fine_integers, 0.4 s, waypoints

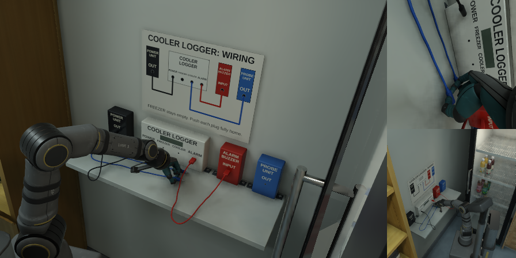R 437 -260 1, -3 -47 -88, 100 -8 1, 2, tips 15 28 90, 16 48 91, 6 37 54. Base. Camera -459 -454 746, 85 15 -51, 21 -97 7
43681,-26019,52,20368,18699,-5012,183,1503,2788,8978,1645,4756,9120,552,3706,5419,0,0,0

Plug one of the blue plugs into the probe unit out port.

42928,-24616,3685,20065,18984,-4938,0,1537,3524,8665,1679,3993,8757,552,3755,5291,8,1,0
